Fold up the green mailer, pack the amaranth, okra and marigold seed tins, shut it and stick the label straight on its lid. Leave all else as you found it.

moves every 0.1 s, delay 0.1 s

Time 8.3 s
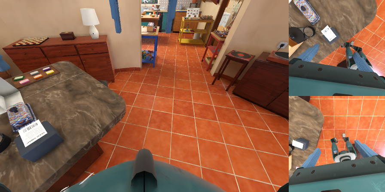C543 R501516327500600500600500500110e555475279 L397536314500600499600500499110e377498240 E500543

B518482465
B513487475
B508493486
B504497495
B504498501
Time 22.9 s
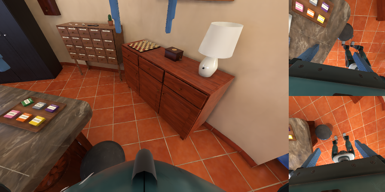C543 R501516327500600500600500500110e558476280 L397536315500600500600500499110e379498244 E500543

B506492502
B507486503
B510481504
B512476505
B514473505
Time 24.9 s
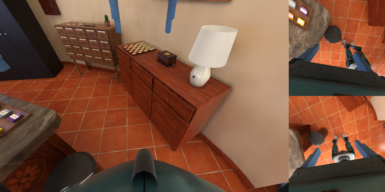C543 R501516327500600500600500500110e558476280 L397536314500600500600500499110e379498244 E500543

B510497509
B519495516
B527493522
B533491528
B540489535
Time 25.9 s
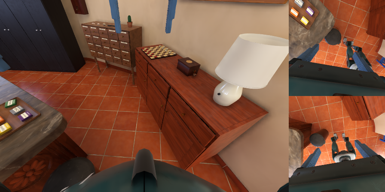C543 R501516327500600500600500500110e558476285 L397536314500600500600500499110e379498245 E500543

B565484556
B566484557
B567483558
B567483558
B565484556
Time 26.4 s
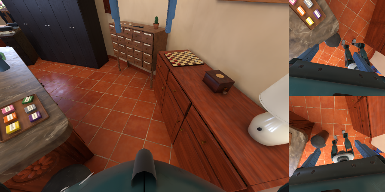C543 R501516327500600500600500500110e558476280 L397536314500600500600500499110e379498244 E500543

B563484554
B560485552
B557486549
B552487544
B546488540
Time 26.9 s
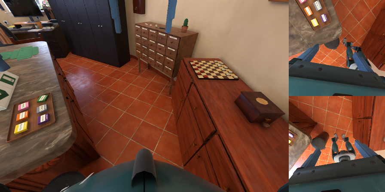C543 R501516327500600500600500500110e558475283 L397536314500600500600500499110e379498244 E500543

B540489535
B534490530
B527492524
B520494518
B513496511
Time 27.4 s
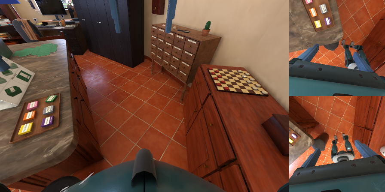C544 R501516327500600500600500500110e558475281 L397536314500600499600500499110e379498244 E500543

hold
B503499501
B507499501
B514498503
B520497505
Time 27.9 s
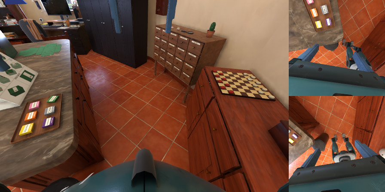C543 R501516327500600500600500500110e558476282 L397536315500600500600500499110e379498245 E500543

B525496506
B531495507
B536494509
B541493510
B545492511
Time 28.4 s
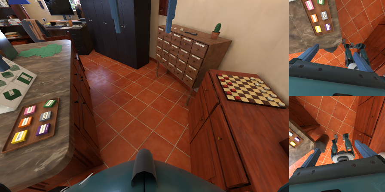C543 R501516327500600500600500500110e558476283 L397536315500600500600500499110e379498246 E500543

B549492512
B553491513
B557491514
B560490514
B564490515
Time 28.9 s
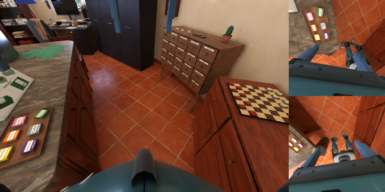C543 R501516327500600500600500500110e558476280 L397536314500600500600500499110e379498244 E500543

B566490516
B567489516
B569489517
B570489517
B571489517
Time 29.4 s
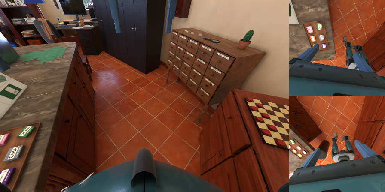C543 R501516327500600500600500500110e558476280 L397536314500600500600500499110e379498244 E500543

B571489517
B570489517
B569489517
B567489516
B567489516
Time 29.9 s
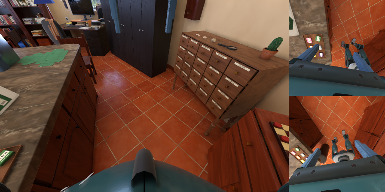C543 R501516327500600500600500500110e558476284 L397536314500600500600500499110e379498247 E500543

B564490515
B561490515
B558491514
B555491513
B551492512
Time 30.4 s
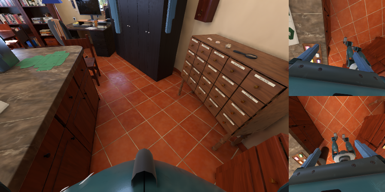C543 R501516327500600500600500500110e558475280 L397536314500600500600500499110e379498244 E500543

B546492511
B541493510
B537494509
B532495508
B526495507
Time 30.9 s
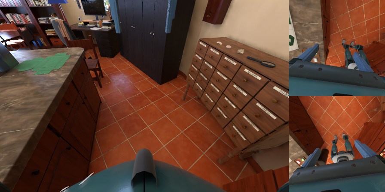C543 R501516327500600500600500500110e558476282 L397536314500600500600500499110e379498245 E500543

B521496505
B515497503
B510499502
hold
B503500501
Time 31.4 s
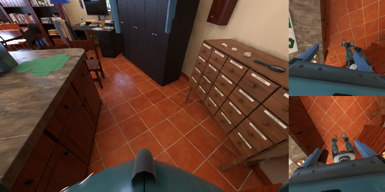C543 R501516327500600500600500500110e558475280 L397536314500600499600500499110e379498244 E500543

B507499502
B514498502
B521498503
B526498504
B532498506
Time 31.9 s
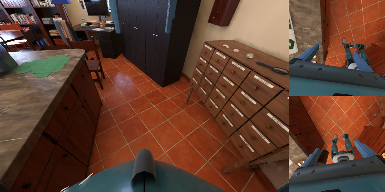C543 R501516327500600500600500500110e558475280 L397536314500600500600500499110e379498244 E500543

B537498507
B542497507
B546496507
B550496508
B555496510
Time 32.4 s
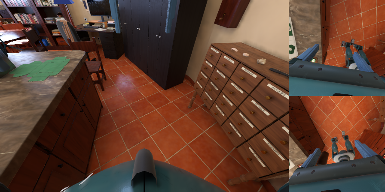C543 R501516327500600500600500500110e558475283 L397536314500600500600500499110e379498246 E500543

B559496510
B562496511
B564496511
B566496511
B569495512
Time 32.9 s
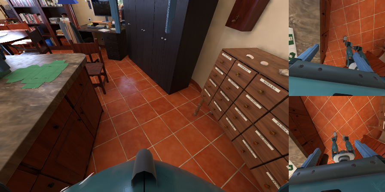C543 R501516327500600500600500500110e558475284 L397536314500600500600500499110e379498247 E500543

B570495512
B571495512
B571496512
B571495512
B571495512
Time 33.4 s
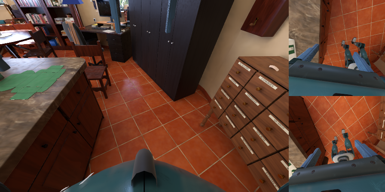C543 R501516327500600500600500500110e558475280 L397536314500600500600500499110e379498244 E500543

B570495512
B568496512
B566496511
B563496511
B560496510
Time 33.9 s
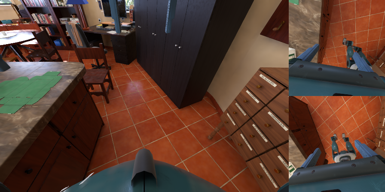C543 R501516327500600500600500500110e558476283 L397536314500600500600500499110e379498247 E500543

B557496510
B553496509
B548496508
B544497508
B539497507
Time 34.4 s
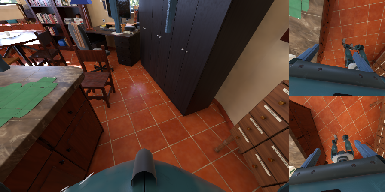C543 R501516327500600500600500500110e558475282 L397536314500600499600500499110e379498245 E500543

B535497506
B529498505
B523499504
B517499503
B512499502
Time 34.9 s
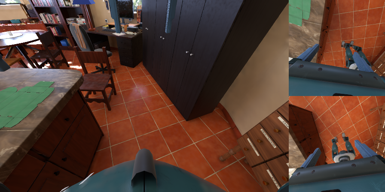C544 R501516327500600500600500500110e558475279 L397536314500600499600500499110e379498243 E500543

hold
B503499502
B504497507
B508494514
B512491521
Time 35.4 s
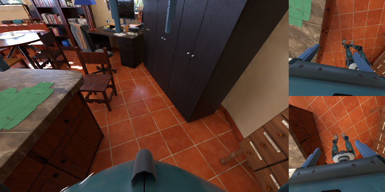C543 R501516327500600500600500500110e558476280 L397536315500600500600500499110e379498244 E500543

B516489528
B520487535
B524484542
B527482547
B530480553
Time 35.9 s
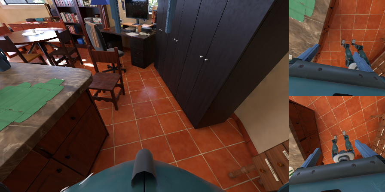C543 R501516327500600500600500500110e558476283 L397536314500600500600500499110e380498243 E500543

B533478558
B536477563
B539476567
B541474571
B543473574
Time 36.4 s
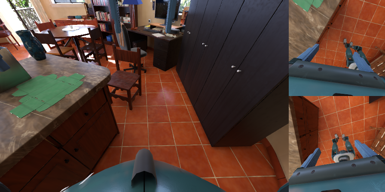C543 R501516327500600500600500500110e558476280 L397536314500600500600500499110e379498244 E500543

B544472577
B546471579
B547471581
B547471581
B547471581
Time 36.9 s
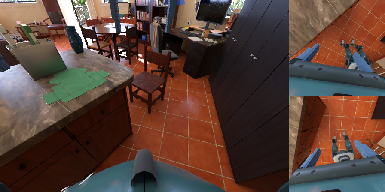C543 R501516327500600500600500500110e558476284 L397536314500600500600500499110e380498242 E500543

B547471581
B546471581
B545472579
B544473577
B543473574
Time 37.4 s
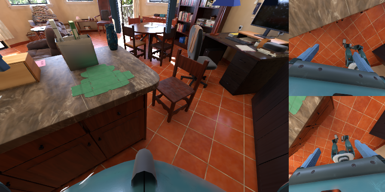C543 R501516327500600500600500500110e558476284 L397536314500600500600500499110e380498242 E500543

B541474570
B538476567
B535477563
B533478557
B530481551
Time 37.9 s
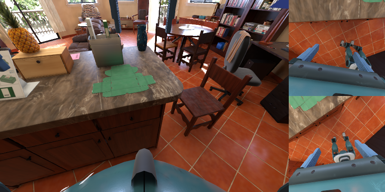C543 R501516327500600500600500500110e558475280 L397536314500600500600500499110e379498244 E500543

B526483546
B522485540
B519487534
B515489527
B511492520
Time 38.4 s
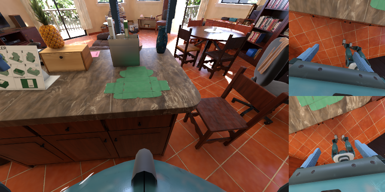C543 R501516327500600500600500500110e558476281 L397536314500600500600500499110e379498243 E500543

B507495513
B503498507
hold
hold
hold
